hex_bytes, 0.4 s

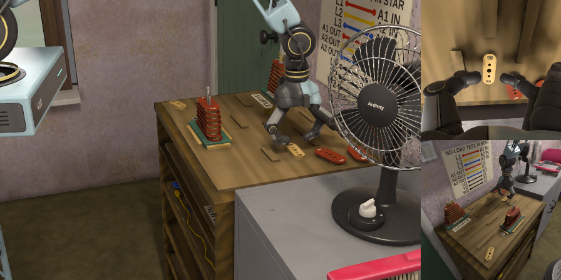R 220 597 1266, 5 100 1, 97 -5 25, 36, tips 0 -31 158, 30 123 159, 0 28 160, -30 124 157. Camera 642, -1 42 91, 100 1 0

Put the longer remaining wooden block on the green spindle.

8037F188D800800800C38800800800800800800800800800800800800
